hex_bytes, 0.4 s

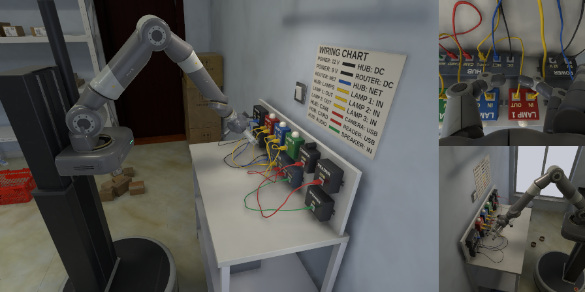R 167 527 1115, 63 76 18, -23 -4 97, 22, tips 0 -24 158, 30 124 157, 0 22 160, -30 125 157. Camera 671, 0 45 89, 100 1 0

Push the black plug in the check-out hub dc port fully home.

8CB7EE9E07F1767819DA5800800800800800800800800800800800800
